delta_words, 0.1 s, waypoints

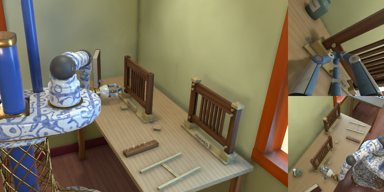R -128 860 1841, 89 8 44, 42 -52 -74, 0, tips 0 -5 147, 6 4 147, -5 4 147. Base. Camera 1635, 2 44 90, 100 -4 0

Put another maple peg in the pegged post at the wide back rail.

R right 17 up 2 near 50 tipnear 6 tipleft 5t500493499i504501497m496501497 B500500500
